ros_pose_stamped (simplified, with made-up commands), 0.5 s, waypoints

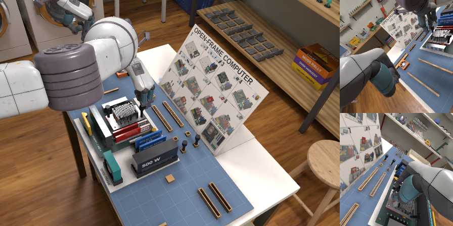R 791 -16 108, 0 -1 -100, 12 -99 1, 10, tips 21 38 153, 24 81 155, 8 54 93. L 670 327 182, 0 1 -100, -95 33 0, 0, tips 30 -54 100, 26 -60 154, 8 -54 93. Camera 501 -738 926, 33 58 -75, 91 -41 8
right_pose: {position: {x: 0.7910, y: -0.0164, z: 0.1078}, orientation: {x: 0.998, y: 0.059, z: 0.001, w: 0.003}}
right_gripper: {position: 0.0098}
right_thumb: {thumb_x: 0.0213, thumb_y: 0.0375, thumb_z: 0.1530}
right_index: {index_x: 0.0236, index_y: 0.0811, index_z: 0.1554}
right_middle: {middle_x: 0.0081, middle_y: 0.0543, middle_z: 0.0925}
left_pose: {position: {x: 0.6705, y: 0.3274, z: 0.1824}, orientation: {x: -0.581, y: 0.814, z: 0.003, w: 0.003}}
left_gripper: {position: 0.0000}
left_thumb: {thumb_x: 0.0298, thumb_y: -0.0541, thumb_z: 0.1000}
left_index: {index_x: 0.0263, index_y: -0.0596, index_z: 0.1536}
left_middle: {middle_x: 0.0081, middle_y: -0.0542, middle_z: 0.0933}

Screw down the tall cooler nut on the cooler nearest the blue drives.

right_pose: {position: {x: 0.7676, y: -0.0195, z: 0.1069}, orientation: {x: 0.998, y: 0.059, z: -0.002, w: 0.002}}
right_gripper: {position: 0.0087}
right_thumb: {thumb_x: 0.0210, thumb_y: 0.0373, thumb_z: 0.1530}
right_index: {index_x: 0.0228, index_y: 0.0774, index_z: 0.1545}
right_middle: {middle_x: 0.0085, middle_y: 0.0541, middle_z: 0.0922}
left_pose: {position: {x: 0.6693, y: 0.3262, z: 0.1833}, orientation: {x: -0.581, y: 0.814, z: 0.002, w: 0.004}}
left_thumb: {thumb_x: 0.0304, thumb_y: -0.0545, thumb_z: 0.1010}
left_index: {index_x: 0.0263, index_y: -0.0594, index_z: 0.1535}
left_middle: {middle_x: 0.0080, middle_y: -0.0541, middle_z: 0.0939}
